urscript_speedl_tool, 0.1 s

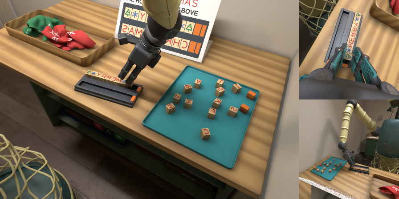R -62 448 536, -45 88 17, 36 0 93, 23. Base. Camera 523, 1 73 69, 100 -1 0

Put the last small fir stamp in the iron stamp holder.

speedl(in_tool([-0.011, 0.002, 0.040, 0.00, 0.00, 0.00]), a=5)
rq_move(216)
set_base([0.000, 0.000, 0.00])
